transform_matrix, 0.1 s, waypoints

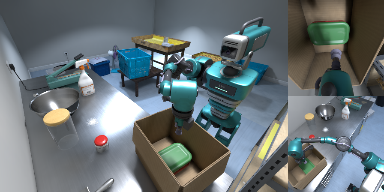R 515 36 188, -6 2 -100, -100 -4 6, 40. Camera 845 216 583, -54 -63 -55, -76 64 1
matrix: 0.036 -0.998 -0.057 0.515 -0.999 -0.037 0.018 0.036 -0.020 0.056 -0.998 0.188; gripper: 0.040

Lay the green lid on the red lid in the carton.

matrix: 0.033 -0.994 -0.106 0.499 -0.999 -0.037 0.031 0.030 -0.035 0.105 -0.994 0.239
